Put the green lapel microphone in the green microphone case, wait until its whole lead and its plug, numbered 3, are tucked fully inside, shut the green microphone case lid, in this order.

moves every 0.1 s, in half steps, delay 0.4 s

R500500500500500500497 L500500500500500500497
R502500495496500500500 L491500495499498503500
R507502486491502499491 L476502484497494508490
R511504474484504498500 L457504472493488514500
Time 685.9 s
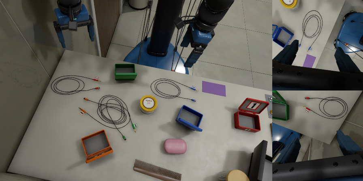C562 R456633370497600492409494458094e495602440 L557633361490599490502510599094e602603431

R515506462477504496492 L439508460490482519492
R518508454471504497500 L426508450490478523500
R520510449466504496492 L418508446488476524493
R522510448465506494500 L418508445487476527500
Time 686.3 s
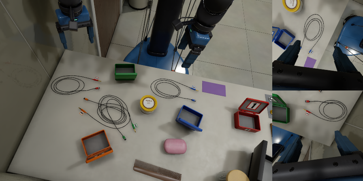C562 R457634367497599487409493459085e495603440 L554634358486598488498512599084e601602430

R522508448465506494494 L418506445485476527494
R521506451466506496500 L420506446487478527500
R518506454469506497497 L425506448488478524496
R516506464475504497500 L438504458488482520500
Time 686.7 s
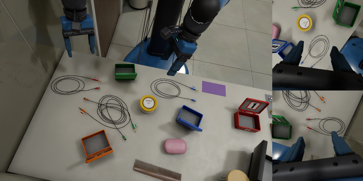C562 R461636357499594465407486465069e498604444 L537636347473593477479517596069e597600426

R513504473481502497500 L453502469491486516500
R507502484488502498500 L474502483494492511500
R504498494 L489500494
R502498499498500501500
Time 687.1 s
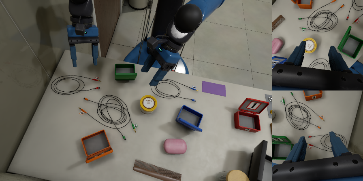C562 R465637346500583445406482473060e501606448 L520638335461585464460520589059e591596421

L501498502500500500500
hold
hold
R501500502 L502500499
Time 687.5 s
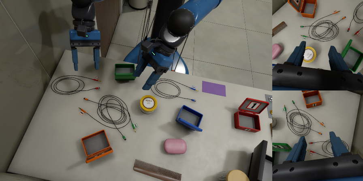C562 R467638343500579439405481475060e502606449 L515638332458581459454520586059e588594419

R505500502500498500500 L505500502 B501499499
R509498501 L510500504500498500500 B503499497
R512498502 L513500506 B504499496
R514500503500498500500 L515500505500498500500 B505498495
R519502503 L518500508500498500500 B507497494
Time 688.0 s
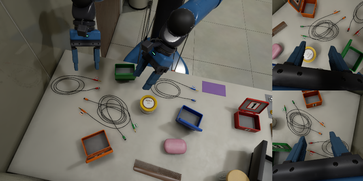C562 R467638343500579439405481475060e502606450 L515638332458581459454520586059e589594420

R522502506500498500500 L522500511500498500500 B508497493
R525500507500496500500 L524500510500496500500 B509496492
R527498506500496500500 L529500512500496500500 B510496491
R529500507499496498500 L532500514500496500500 B511495490
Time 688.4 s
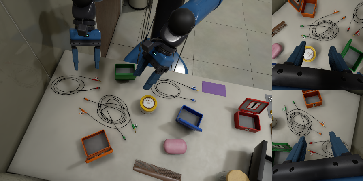C562 R467638343500579439405481475060e502606450 L515638332458581459454520586059e589596420

R534500507499496498500 L535500515500496500500 B511495489
R535498509500494500500 L535500515500496500500 B512495488
R535500510500494500500 L536500516500494500500 B513495488
R540500510500496500500 L540500519500494500500 B514494487
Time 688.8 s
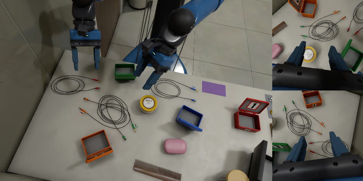C562 R467638343500579439405481475060e501607450 L515638332458581459454520586059e589599419

R540500509500496500500 L542500517500496500500 B515494487
R540500509500494500500 L542500517502496499500 B515494487
R540500509500494500500 L541500519502494499500 B515494486
R541500510500494500500 L542502521500494500500 B515493486
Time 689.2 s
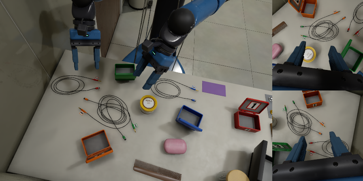C562 R467638343501579438405481475060e499608451 L515638332458581458454520586059e590602418

R541500512500494500500 L544500519500494500500 B515493486
R541498512500494500500 L543498520500494500500 B515494486
R541500511499494498500 L541500520500494500500 B514494486
R540500509499494498500 L543502519500494500500 B514494486
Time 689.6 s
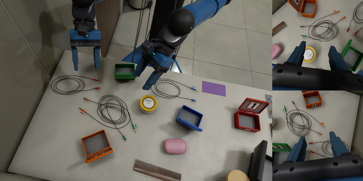C562 R467638343500579438405481475060e497608451 L515638332458581459454520587059e590605417

R540500509500494500500 L541500518499496498500 B514494487
R537500508 L538500516499496498500 B514494488
R536498508500496500500 L536500515500496500500 B513494488
R533500510502494499500 L534500516500496500500 B512495488
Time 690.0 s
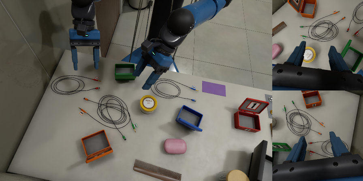C562 R466638343500579438405481475060e495609452 L515638332458581459454520586059e590607416

R530500509 L533500514500496500500 B511496489
R529498507500496500500 L530500513500496500500 B510496491
R526498506500496500500 L528498513500496500500 B509496492
R523500506500496500500 L524500510500496500500 B509497492
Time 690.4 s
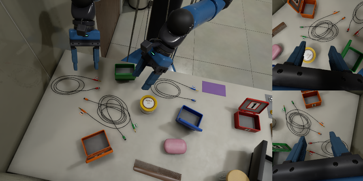C562 R466638343500579438405481475060e492609453 L514638332458581459455520587059e590608415

R521500505 L520500508 B508497493
R517500503500498500500 L517500507500498500500 B506497494
R512500504 L512498506 B504498496
R508498504 L509498506 B503499497
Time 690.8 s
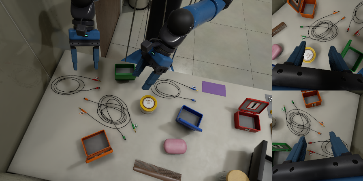C562 R466638343500579439405481475060e489609454 L514638332458581459454520587059e590609415

R507498503 L508500504 B502499498
R506500501500498500500 L504500502500498500500
hold
hold
